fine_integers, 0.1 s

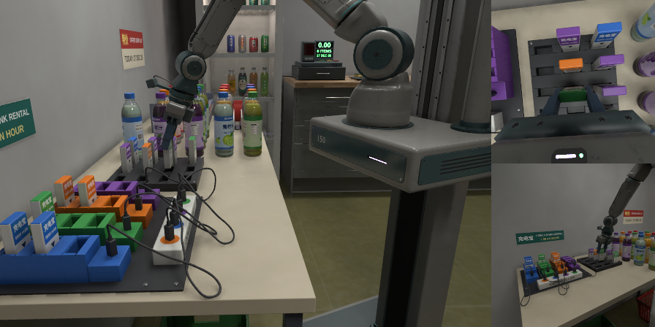R 507 -329 101, 32 -13 -94, -38 -93 0, 46. Base. Camera 706 685 357, -38 -87 -30, -92 40 0
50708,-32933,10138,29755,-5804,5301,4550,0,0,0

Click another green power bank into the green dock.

51449,-32501,15128,29770,-5790,5302,3548,2,-1,1
